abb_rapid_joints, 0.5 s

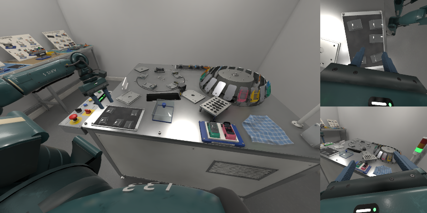R joints 10 38 57 133 -75 86 -35, 339 -335 325, 76 65 -7, 62 -68 39, 110. L joints 108 95 -103 95 -70 95 -86, 343 485 107, 1 -37 -93, -100 -4 1, 50. Torso joints 377. Base. Head 29 40. Camera 104 41 444, 67 37 -64, 48 -88 0
T_ROB_R: MoveAbsJ [10.2,37.7,56.7,133.0,-75.0,86.2,-34.6], vmax, fine, tool0;
T_ROB_R: g_MoveTo 110.0;
T_ROB_L: MoveAbsJ [108.4,95.3,-103.3,94.8,-69.6,94.6,-86.1], vmax, fine, tool0;
T_ROB_L: g_MoveTo 49.8;
Set_torso [376.6];
Set_base [0.0,0.0,0.0];
Set_head [28.9,40.1];

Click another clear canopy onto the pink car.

T_ROB_L: MoveAbsJ [105.2,82.9,-103.7,88.8,-66.8,96.5,-101.9], vmax, fine, tool0;
